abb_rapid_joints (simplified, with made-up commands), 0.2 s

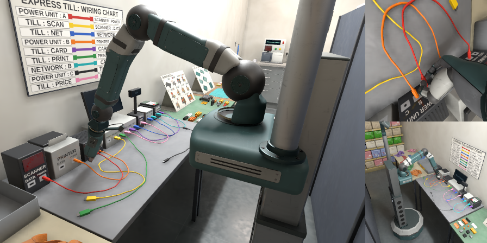R joints -2 60 96 1 -108, 642 -21 847, 50 -56 -66, 0 76 -65, 1, tips 20 34 108, 19 55 109, 6 45 63. Torso joints 751. Base. Camera -24 630 1343, 35 -87 -36, -92 -39 5
MoveAbsJ [-1.6,59.9,95.9,0.6,-107.6], v10, fine, tool0;
g_MoveTo 1.3;
Set_thumb [19.9,33.8,108.2];
Set_index [18.7,54.8,109.2];
Set_middle [6.4,45.4,62.7];
Set_torso [751.5];
Set_base [0.0,0.0,0.0];

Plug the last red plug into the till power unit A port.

MoveAbsJ [-1.6,62.4,93.3,0.3,-107.7], v80, fine, tool0;
g_MoveTo 0.0;
Set_thumb [21.4,60.8,86.1];
Set_index [25.2,28.8,86.2];
Set_base [0.2,0.0,0.0];
